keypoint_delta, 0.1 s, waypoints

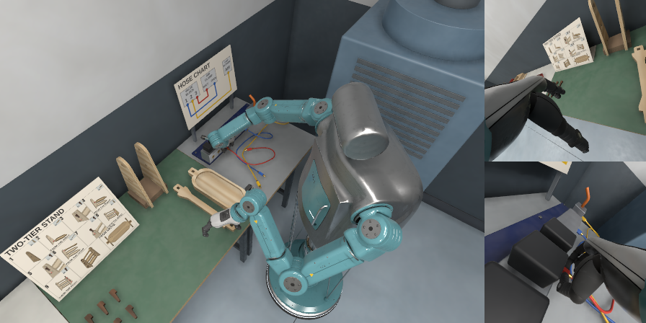R -87 1281 1086, -5 100 5, 61 -1 79, 2, tips 15 34 106, 18 58 108, 7 45 62. L -76 1028 492, 0 100 0, 99 0 14, 96, tips 15 12 123, 21 -106 124, 4 -106 125. Base. Camera 1315, 0 79 62, 100 0 0

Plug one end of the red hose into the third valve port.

R487500505501500504496500497t506520487i504480486m500500500 L498501501500499500500500500 B500500500
